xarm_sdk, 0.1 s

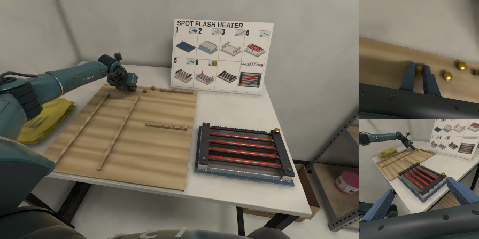R 435 -244 196, 29 91 -31, 95 -30 0, 110. L 634 531 24, 57 15 -81, 28 -96 2, 17. Base. Camera 104 35 472, 66 31 -68, 43 -90 0
right.set_servo_cartesian([435.2, -244.3, 195.8, 179.4, -72.2, 73.2])
right.set_gripper_position(850)
left.set_servo_cartesian([634.1, 531.0, 23.8, 178.8, -35.8, 17.1])
left.set_gripper_position(132)
base.move(0.0, 0.0, 0.0)

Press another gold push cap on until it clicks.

right.set_servo_cartesian([435.3, -244.2, 195.9, 179.4, -72.2, 73.2])
left.set_servo_cartesian([634.3, 529.5, 37.3, 178.7, -35.5, 16.9])
left.set_gripper_position(0)
